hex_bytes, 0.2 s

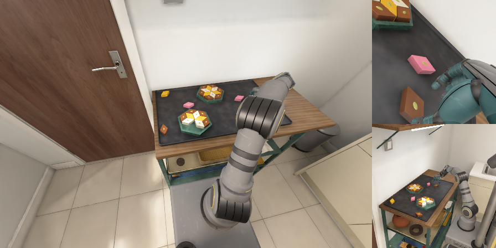R 362 470 546, 0 100 0, -1 0 100, 34, tips 12 7 105, 12 71 105, 5 37 62. Base. Camera 528, 0 77 64, 100 0 0

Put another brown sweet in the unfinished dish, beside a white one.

7FA7FE8AA800800800A5C8008008008007E4800800800800800800800
